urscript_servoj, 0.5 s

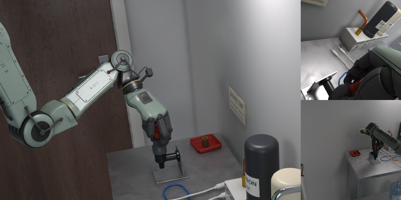R joints -40 6 103 -40 -109 83, 482 174 133, 0 0 -100, 55 -83 0, 25, tips 19 34 149, 31 78 151, 8 78 150, -13 51 68. Torso joints 822. Camera 467 -1143 821, 1 92 -39, 99 -6 -12
servoj([-0.6999, 0.1024, 1.8041, -0.6901, -1.9031, 1.4506])
rq_move(199)
set_thumb([0.019, 0.034, 0.149])
set_index([0.031, 0.078, 0.151])
set_middle([0.008, 0.078, 0.150])
set_ring([-0.013, 0.051, 0.068])
set_torso([0.822])

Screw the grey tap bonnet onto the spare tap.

servoj([-0.6987, 0.0958, 1.8124, -0.6892, -1.8900, 1.4300])
rq_move(191)
set_thumb([0.019, 0.032, 0.149])
set_index([0.031, 0.080, 0.151])
set_middle([0.008, 0.079, 0.150])
set_ring([-0.013, 0.051, 0.067])
